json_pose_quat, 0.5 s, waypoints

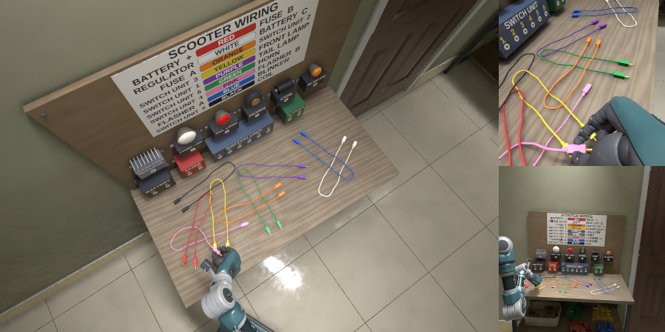R 327 -391 59, 63 -6 -77, -39 -89 -25, 0, tips 12 37 124, 17 56 126, 6 45 63, -10 42 56, -22 42 51. Base. Camera 194 -386 1127, 17 -29 -94, -86 -50 0
{"arm": {"position": [0.327, -0.391, 0.059], "rotation": [0.052, -0.911, 0.233, -0.335], "gripper": 0.000, "thumb": [0.012, 0.037, 0.124], "index": [0.017, 0.056, 0.126], "middle": [0.006, 0.045, 0.063], "ring": [-0.010, 0.042, 0.056], "little": [-0.022, 0.042, 0.051]}, "base": [0.000, 0.000, 0.000]}

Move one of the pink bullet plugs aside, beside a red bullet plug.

{"arm": {"position": [0.323, -0.322, 0.046], "rotation": [-0.081, -0.852, 0.380, -0.350], "thumb": [0.018, 0.063, 0.113], "index": [0.021, 0.030, 0.113], "ring": [-0.010, 0.041, 0.057], "little": [-0.022, 0.042, 0.050]}}
